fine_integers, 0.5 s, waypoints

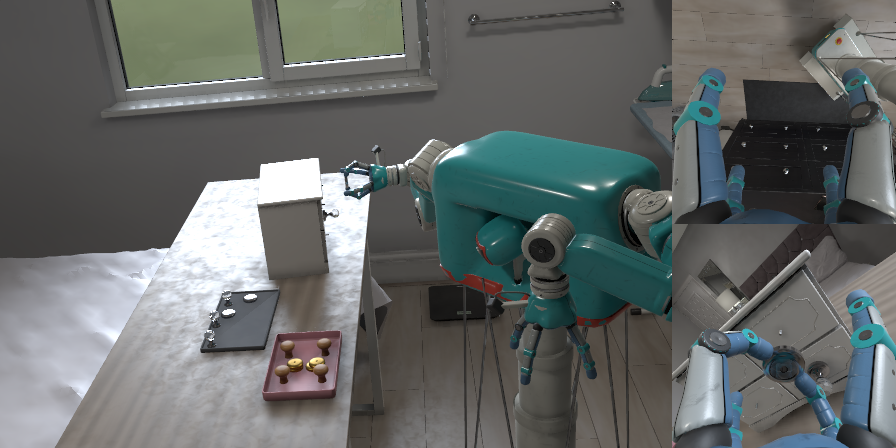R -156 -801 179, 77 -64 0, -6 -7 -100, 32, tips 0 -22 111, 75 0 122, 0 24 111, -76 0 121. L 373 254 275, -1 2 -100, 0 -100 -2, 126, tips 0 73 123, 73 0 123, 0 -73 123, -73 0 123. Base. Camera 1355 894 1065, -59 -69 -41, -72 68 -11
-15582,-80104,17852,-8880,16842,-17646,3227,0,-2206,11078,7545,0,12171,0,2361,11058,-7583,0,12139,37307,25385,27477,-31210,19,90,12610,0,7268,12314,7280,0,12308,0,-7280,12308,-7277,0,12310,0,0,0

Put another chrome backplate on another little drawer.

-12351,-82206,17856,-9174,16488,-17397,1760,0,-837,10103,7552,0,12165,0,400,9864,-7627,0,12125,37309,25396,27472,-31211,22,99,12610,0,7273,12311,7281,0,12307,0,-7281,12308,-7281,0,12308,-5,-1,-4
